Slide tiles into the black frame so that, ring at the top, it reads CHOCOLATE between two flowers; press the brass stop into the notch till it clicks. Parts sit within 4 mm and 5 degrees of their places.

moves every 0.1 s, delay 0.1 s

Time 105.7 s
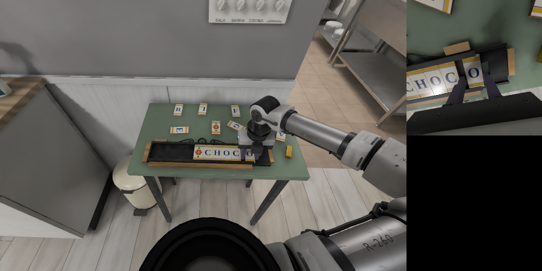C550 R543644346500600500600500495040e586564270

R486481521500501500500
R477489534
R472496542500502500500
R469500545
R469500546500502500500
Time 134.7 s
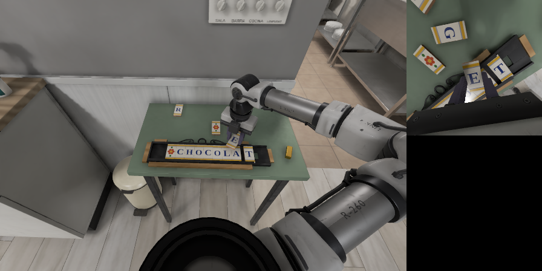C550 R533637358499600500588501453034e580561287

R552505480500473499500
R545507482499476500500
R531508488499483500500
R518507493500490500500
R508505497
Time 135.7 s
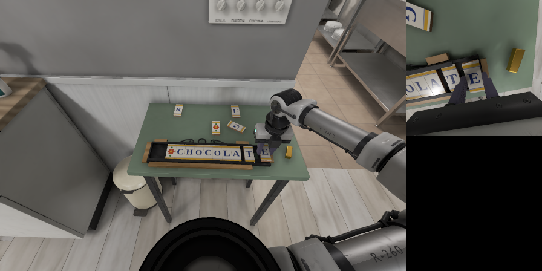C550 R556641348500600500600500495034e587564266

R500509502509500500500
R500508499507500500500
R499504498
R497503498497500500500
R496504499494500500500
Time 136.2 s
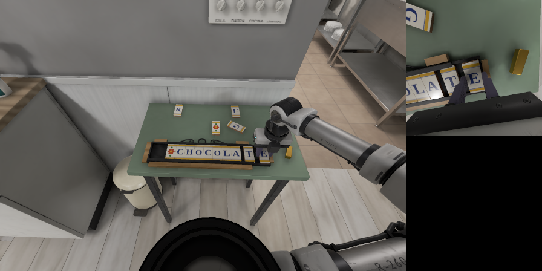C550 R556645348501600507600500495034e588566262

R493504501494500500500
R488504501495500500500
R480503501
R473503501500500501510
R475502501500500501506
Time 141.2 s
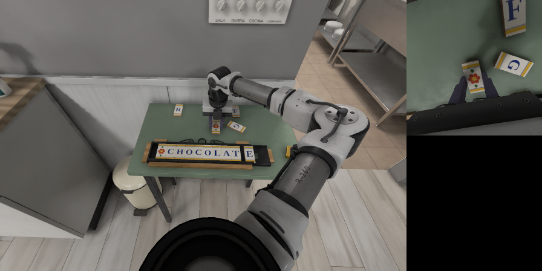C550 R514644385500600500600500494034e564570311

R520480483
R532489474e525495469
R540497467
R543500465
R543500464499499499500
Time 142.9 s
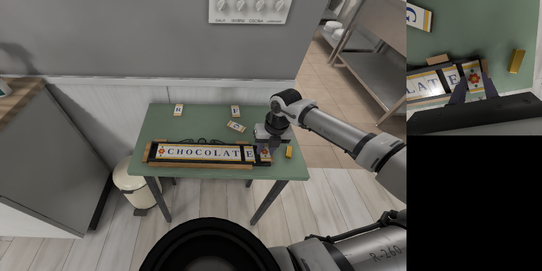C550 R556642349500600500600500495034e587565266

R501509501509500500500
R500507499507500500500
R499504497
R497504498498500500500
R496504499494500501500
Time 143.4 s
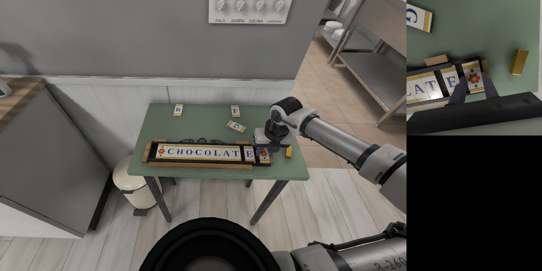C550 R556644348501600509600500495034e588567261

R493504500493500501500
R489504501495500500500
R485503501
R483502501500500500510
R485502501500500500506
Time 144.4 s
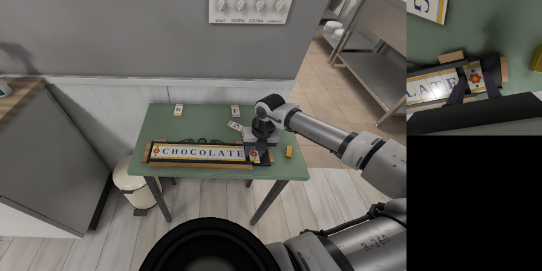C550 R547646349500600500600500495040e587567270

hold
hold
R500497500500500507500
R500495500500500514500
R500495500501500515500
R497497501501500513500
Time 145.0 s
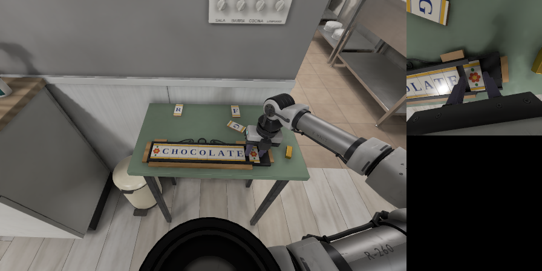C550 R547645349487599501599513495040e588569267

R491499501500500508500
R487500500
R488500500
R493500500
R497500500
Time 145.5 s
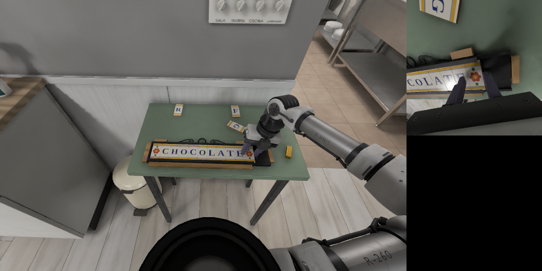C550 R542644349478598501597522495040e588574265

R498500500
hold
hold
R499490500
R501481500
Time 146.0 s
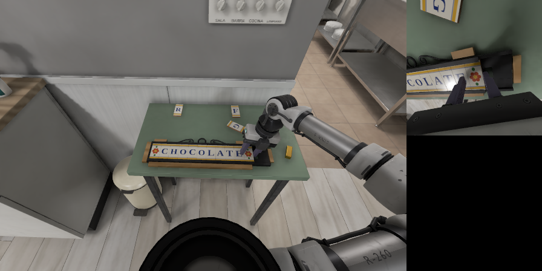C550 R542644349478598501597522495040e588573266

R511480500500503499500
R524485501500506496500
R537492501499510494500
R547497502499513493500
R550500502499514492500
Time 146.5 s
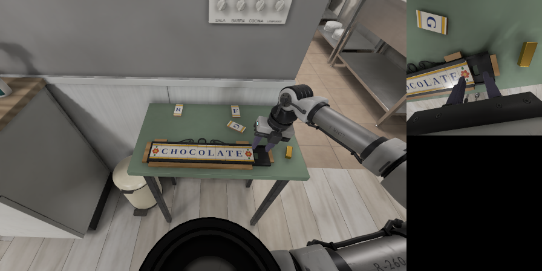C550 R554636349484599502597516484040e588567263

R550500501498513491500
R546501500498512492500
R540501501498510493500
R527504501498507495500
R515506500499505497500
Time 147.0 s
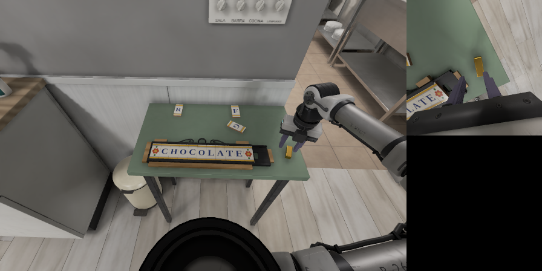C550 R578636349498600500593502463040e588563260

R507505500
hold
hold
hold
hold
R500506502
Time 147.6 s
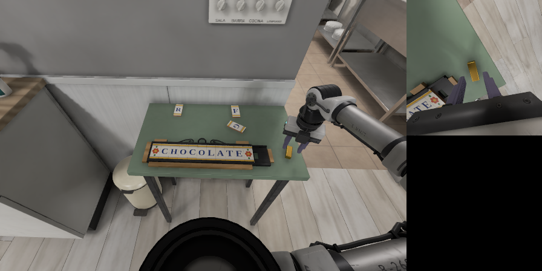C550 R580638349500600500592500460040e588564261

R500511504
R500512503
R501509501
R500506500
R500505500
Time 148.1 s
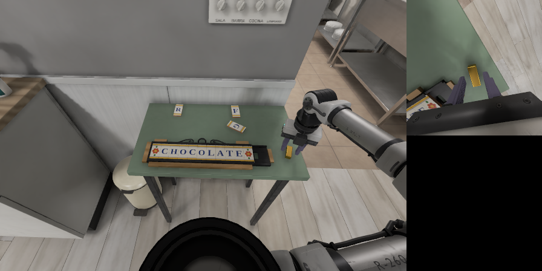C550 R581643350500600500592500460040e588566262

hold
hold
R500500500500499500469
hold
hold
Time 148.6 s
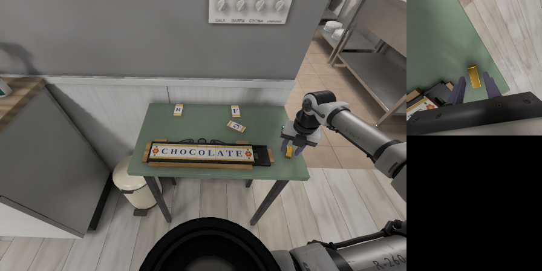C550 R581644350500600500592500461040e588567262

hold
hold
hold
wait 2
R500490500
R498480500
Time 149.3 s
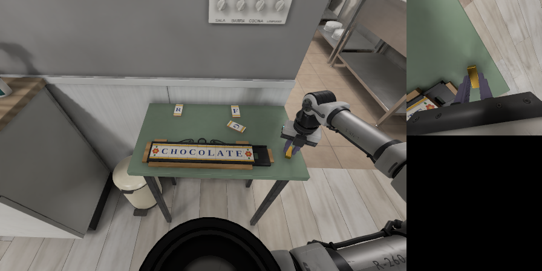C550 R581644350500600500592500461019e588567262

R487476499500496500500
R474478498500491500500
R460488497500486500500
R451499496500483500500
R450506496500484500500
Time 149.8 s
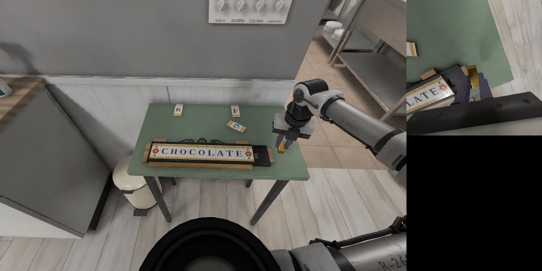C550 R565635350500600500598500479019e587561263

R456507497500486500500
R470507498499490501500
R483507499499494501500
R493504499500497500500
R498501500
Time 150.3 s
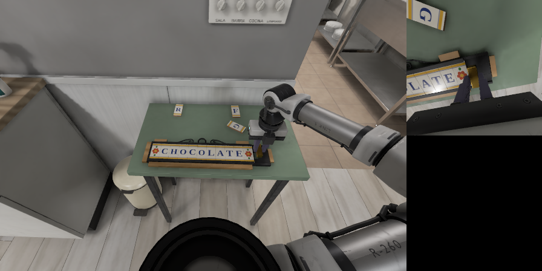C550 R550638349500600500600500495019e587562268

hold
hold
hold
R500505499
R499510499
R499509500
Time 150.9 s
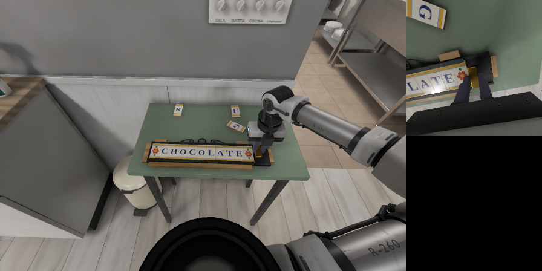C550 R550640349500600500600500495019e587563268

R499506500
R500504500
R500503500
R500502500
hold
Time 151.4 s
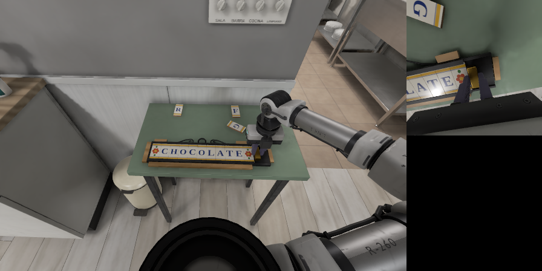C550 R550643349500600500600500495019e587564269

hold
R500502500
R500504500
R500506500
R500508500
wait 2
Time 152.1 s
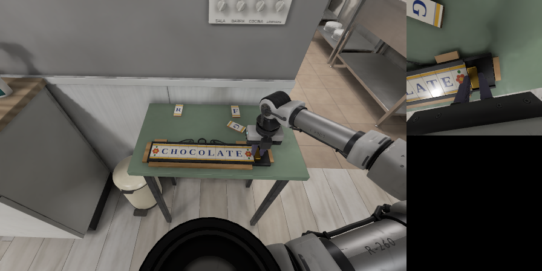C550 R550644349500600500600500495019e587565269

R500504500
R500502500
R500499500
R499498500
hold
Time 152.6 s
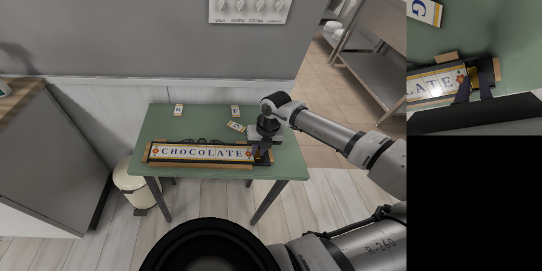C550 R550643349500600500600500495019e587565269

hold
R500499500500500500517
R500500500
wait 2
R500499500
R500494500
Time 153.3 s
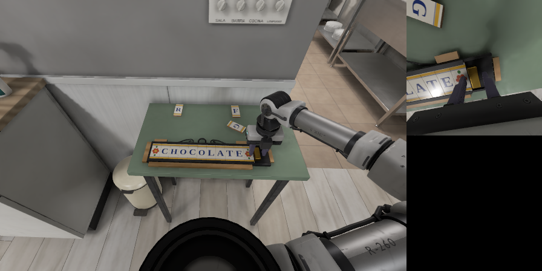C550 R550644349500600500600500495036e587565269

R500477499
R500460499
R500452500
R500453500
R500471500
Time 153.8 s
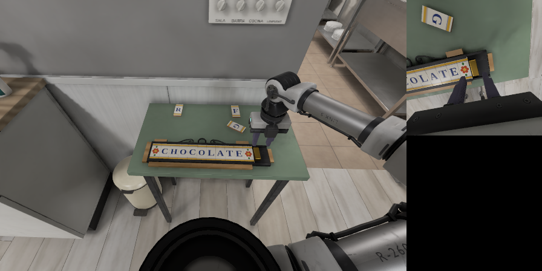C550 R550626349500600500600500495036e586557267

R500490500
hold
hold
hold
hold
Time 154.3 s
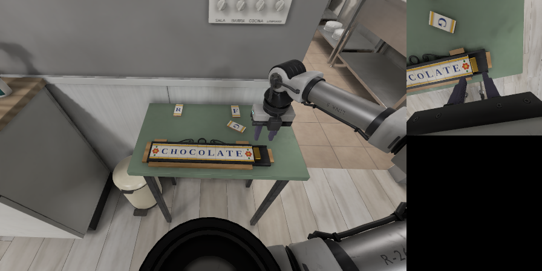C550 R550621349500600500600500495036e585553266

hold
hold
hold
hold
hold
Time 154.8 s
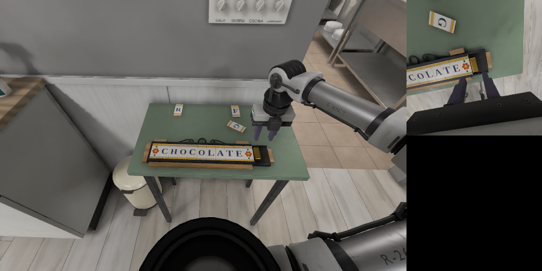C550 R550621349500600500600500495036e585554266

done
